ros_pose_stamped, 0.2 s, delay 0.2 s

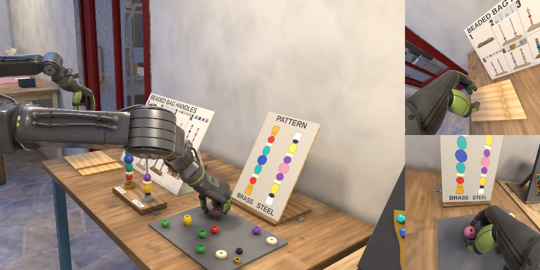R 596 -297 28, 20 22 -95, 73 -68 0, 23, tips 15 21 125, 15 73 125, 7 44 74, -10 40 66, -21 39 60. L 522 331 208, 1 0 -100, -99 -17 -1, 25, tips 15 -27 125, 23 -67 125, 6 -66 126, -10 -40 66, -21 -39 60. Base. Camera -145 -1018 547, 66 70 -27, 73 -69 2
right_pose: {position: {x: 0.5961, y: -0.2974, z: 0.0276}, orientation: {x: -0.906, y: -0.395, z: -0.138, w: 0.063}}
right_gripper: {position: 0.0229}
right_thumb: {thumb_x: 0.0152, thumb_y: 0.0206, thumb_z: 0.1246}
right_index: {index_x: 0.0152, index_y: 0.0731, index_z: 0.1254}
right_middle: {middle_x: 0.0066, middle_y: 0.0440, middle_z: 0.0740}
right_ring: {ring_x: -0.0097, ring_y: 0.0400, ring_z: 0.0663}
right_little: {little_x: -0.0213, little_y: 0.0394, little_z: 0.0597}
left_pose: {position: {x: 0.5218, y: 0.3308, z: 0.2076}, orientation: {x: -0.765, y: 0.644, z: -0.004, w: 0.002}}
left_gripper: {position: 0.0245}
left_thumb: {thumb_x: 0.0146, thumb_y: -0.0271, thumb_z: 0.1246}
left_index: {index_x: 0.0234, index_y: -0.0667, index_z: 0.1252}
left_middle: {middle_x: 0.0060, middle_y: -0.0664, middle_z: 0.1256}
left_ring: {ring_x: -0.0097, ring_y: -0.0400, ring_z: 0.0659}
left_little: {little_x: -0.0214, little_y: -0.0394, little_z: 0.0598}
base: {forward: 0.0000, left: 0.0000, turn_left: 0.000}

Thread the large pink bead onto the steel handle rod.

right_pose: {position: {x: 0.5969, y: -0.2976, z: 0.0275}, orientation: {x: -0.906, y: -0.395, z: -0.138, w: 0.063}}
right_gripper: {position: 0.0125}
right_thumb: {thumb_x: 0.0152, thumb_y: 0.0279, thumb_z: 0.1246}
right_index: {index_x: 0.0153, index_y: 0.0653, index_z: 0.1255}
right_middle: {middle_x: 0.0066, middle_y: 0.0440, middle_z: 0.0741}
right_ring: {ring_x: -0.0098, ring_y: 0.0400, ring_z: 0.0656}
right_little: {little_x: -0.0211, little_y: 0.0394, little_z: 0.0599}
left_pose: {position: {x: 0.5218, y: 0.3307, z: 0.2076}, orientation: {x: -0.765, y: 0.644, z: -0.004, w: 0.002}}
left_gripper: {position: 0.0247}
left_thumb: {thumb_x: 0.0147, thumb_y: -0.0271, thumb_z: 0.1246}
left_index: {index_x: 0.0234, index_y: -0.0668, index_z: 0.1252}
left_middle: {middle_x: 0.0060, middle_y: -0.0675, middle_z: 0.1249}
left_ring: {ring_x: -0.0098, ring_y: -0.0399, ring_z: 0.0659}
left_little: {little_x: -0.0208, little_y: -0.0395, little_z: 0.0590}
base: {forward: -0.0001, left: -0.0002, turn_left: 0.000}
